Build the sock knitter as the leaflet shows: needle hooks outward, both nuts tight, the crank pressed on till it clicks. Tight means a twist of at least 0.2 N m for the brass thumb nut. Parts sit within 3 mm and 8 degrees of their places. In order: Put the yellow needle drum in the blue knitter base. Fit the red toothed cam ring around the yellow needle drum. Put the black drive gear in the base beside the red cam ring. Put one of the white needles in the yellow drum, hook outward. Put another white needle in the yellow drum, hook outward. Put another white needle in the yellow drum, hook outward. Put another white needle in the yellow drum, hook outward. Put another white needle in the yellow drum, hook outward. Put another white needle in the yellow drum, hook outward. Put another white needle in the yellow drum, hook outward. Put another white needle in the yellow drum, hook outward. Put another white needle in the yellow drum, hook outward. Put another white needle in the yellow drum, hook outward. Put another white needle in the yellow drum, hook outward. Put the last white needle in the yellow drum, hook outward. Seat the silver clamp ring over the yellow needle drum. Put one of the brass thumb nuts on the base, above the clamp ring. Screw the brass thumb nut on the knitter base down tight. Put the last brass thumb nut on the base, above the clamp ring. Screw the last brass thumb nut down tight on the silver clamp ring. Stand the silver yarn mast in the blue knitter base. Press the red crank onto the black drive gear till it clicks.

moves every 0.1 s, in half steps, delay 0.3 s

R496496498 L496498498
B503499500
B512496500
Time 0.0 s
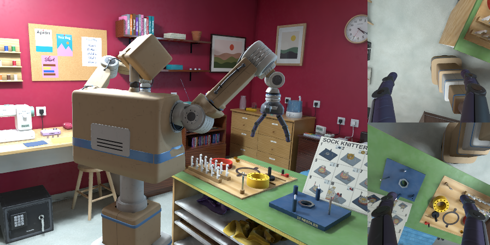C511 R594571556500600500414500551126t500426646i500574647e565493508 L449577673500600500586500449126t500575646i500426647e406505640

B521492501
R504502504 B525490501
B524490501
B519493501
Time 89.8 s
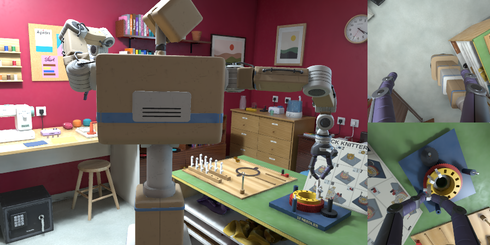C511 R648612551501600499401501487007t500487646i500511646e620511517 L398543628500600500599500513126t500575646i500426647e385471575

R499502497
R498504499
R498506499
R499508497
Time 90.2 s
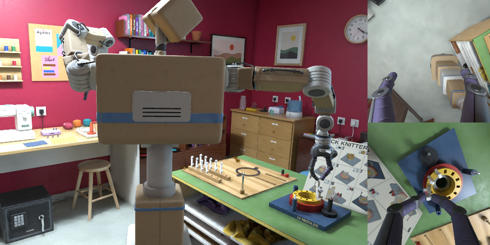C511 R648613551501600499401501487007t500487646i500511646e620512517 L398543628500600500599500513126t500575646i500426647e385471575

R497508496
R497506496
R499506497
R498508499
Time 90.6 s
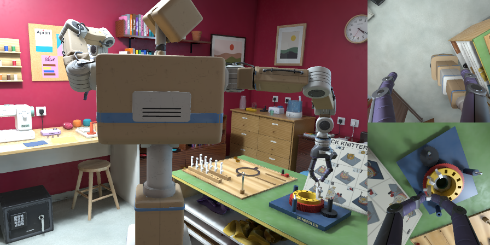C511 R648615551501600499401501487007t500487646i500511646e620513518 L398543628500600500599500513126t500575646i500426647e385471575

R498508499
R498508499
R496506498
R497508496
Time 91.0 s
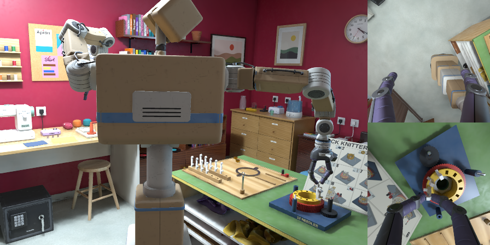C511 R648618551501600499401501487007t500487646i500511646e621513519 L398543628500600500599500513126t500575646i500426647e385471575

R499508497
R499506497
R496504498
R498502499
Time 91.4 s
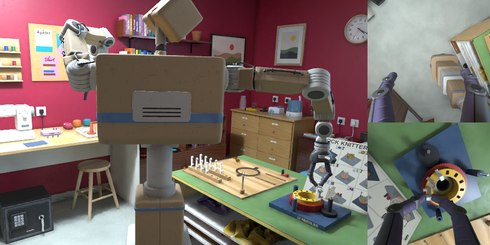C511 R648620551501600499401501487007t500487646i500511646e621514520 L398543628500600500599500513126t500575646i500426647e385471575

R499496497
hold
hold
hold
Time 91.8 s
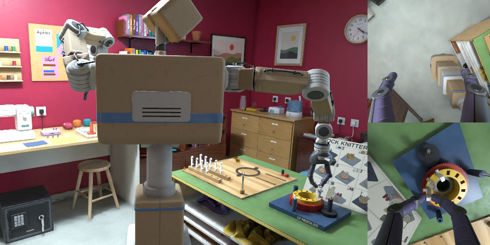C511 R648621551501600499401501487007t500487646i500511646e621515520 L397543628500600500599500513126t500575646i500426647e385471575

hold
hold
Rt500507498i500491497
Rt500501500i500499500
Rt500498500i500502500
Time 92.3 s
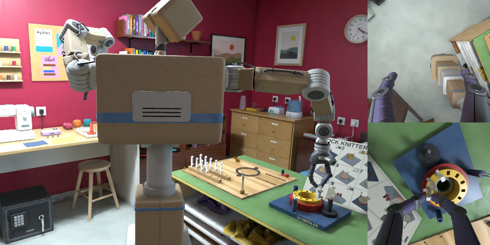C511 R648621551501600499401501487009t500486646i500512647e621514520 L398543628500600500599500513126t500575646i500426647e385471575

Rt500496500i500504500
Rt500489500i500511500
Rt500488500i500513500
Rt500493500i500509500
Rt500499500
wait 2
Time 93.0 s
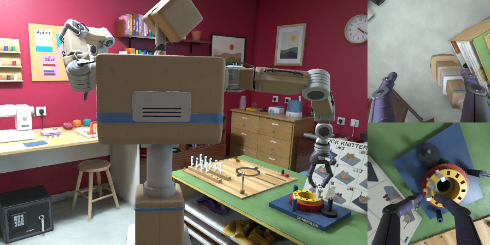C511 R648621551501600499401501487030t500475646i500522646e621514520 L398543628500600500599500513126t500575646i500426647e385471575

R498482499
R498458499
R482446509500490500500
R454450536500472500500
